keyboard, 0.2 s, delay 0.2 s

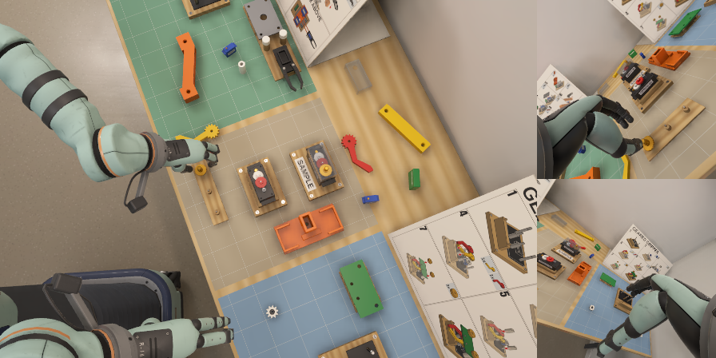R -120 580 -63, 0 100 0, 100 0 7, 81, tips 13 -10 103, 18 89 104, 3 89 105. L -151 792 206, 4 100 1, -93 4 -36, 28, tips 13 -19 104, 20 -60 105, 6 -59 106. Base. Camera 1680, -3 98 22, 100 3 0

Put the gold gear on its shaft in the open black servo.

L> f8 s1
